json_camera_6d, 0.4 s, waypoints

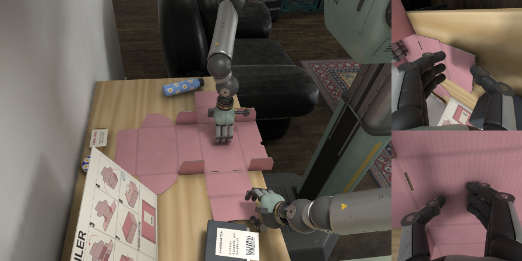R 97 15 1153, -3 70 72, 10 71 -69, 37, tips 0 -29 144, 23 25 146, 0 25 146, -23 25 146. L 180 237 904, -30 17 94, -9 97 -20, 43, tips 0 33 145, 23 -28 147, 0 -28 147, -23 -28 147. Base. Camera 852, 3 -70 -72
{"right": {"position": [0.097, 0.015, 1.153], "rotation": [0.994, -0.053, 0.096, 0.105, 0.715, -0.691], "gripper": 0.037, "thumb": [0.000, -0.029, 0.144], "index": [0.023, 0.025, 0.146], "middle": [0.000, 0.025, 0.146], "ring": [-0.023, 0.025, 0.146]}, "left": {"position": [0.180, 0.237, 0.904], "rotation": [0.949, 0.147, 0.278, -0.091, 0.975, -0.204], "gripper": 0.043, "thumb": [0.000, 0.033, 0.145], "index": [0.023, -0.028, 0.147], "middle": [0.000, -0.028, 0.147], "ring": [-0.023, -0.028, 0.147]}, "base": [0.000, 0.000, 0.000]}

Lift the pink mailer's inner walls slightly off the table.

{"right": {"position": [0.099, 0.020, 1.160], "rotation": [0.994, -0.057, 0.095, 0.107, 0.711, -0.695], "gripper": 0.039, "thumb": [0.000, -0.029, 0.145], "index": [0.023, 0.026, 0.146], "middle": [0.000, 0.027, 0.147], "ring": [-0.023, 0.027, 0.147]}, "left": {"position": [0.185, 0.242, 0.898], "rotation": [0.987, 0.027, 0.161, 0.002, 0.984, -0.178], "gripper": 0.038, "thumb": [0.000, 0.029, 0.145], "index": [0.023, -0.027, 0.147], "middle": [0.000, -0.027, 0.147], "ring": [-0.023, -0.027, 0.147]}, "base": [0.000, 0.000, 0.000]}
